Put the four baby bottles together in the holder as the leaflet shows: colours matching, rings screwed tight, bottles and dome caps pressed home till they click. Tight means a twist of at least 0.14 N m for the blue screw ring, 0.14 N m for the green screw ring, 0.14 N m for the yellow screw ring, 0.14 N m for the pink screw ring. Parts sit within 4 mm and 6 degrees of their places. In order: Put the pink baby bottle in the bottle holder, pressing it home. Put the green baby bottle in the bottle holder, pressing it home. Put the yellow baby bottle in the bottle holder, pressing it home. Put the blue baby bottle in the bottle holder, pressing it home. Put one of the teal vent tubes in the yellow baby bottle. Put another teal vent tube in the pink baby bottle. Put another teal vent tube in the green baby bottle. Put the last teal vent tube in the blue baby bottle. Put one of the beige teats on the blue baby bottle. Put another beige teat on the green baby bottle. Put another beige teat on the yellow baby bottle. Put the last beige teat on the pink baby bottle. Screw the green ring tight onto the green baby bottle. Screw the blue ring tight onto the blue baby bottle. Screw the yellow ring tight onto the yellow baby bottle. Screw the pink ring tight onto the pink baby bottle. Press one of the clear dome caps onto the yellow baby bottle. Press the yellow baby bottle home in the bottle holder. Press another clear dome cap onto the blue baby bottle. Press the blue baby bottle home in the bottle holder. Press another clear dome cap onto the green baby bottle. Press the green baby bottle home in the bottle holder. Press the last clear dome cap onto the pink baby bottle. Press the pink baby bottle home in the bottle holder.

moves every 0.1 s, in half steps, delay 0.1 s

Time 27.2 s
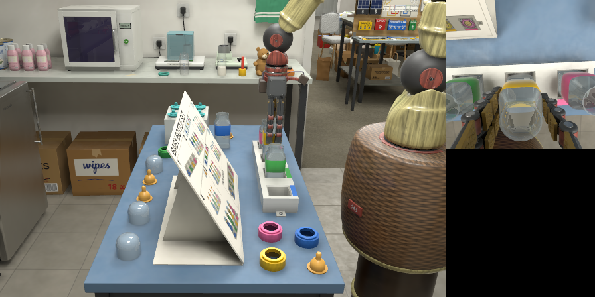C523 R539613552500600500500500600053e603462538

R503542499
R503530499
R503522499
R503520499
R504516501
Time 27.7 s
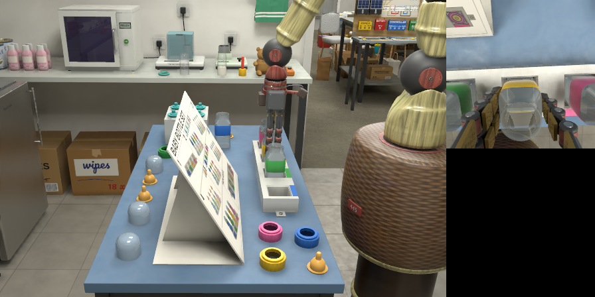C523 R539622552500600500500500600053e596466540

R504516501
hold
hold
R504510501
R504504501
R504500501
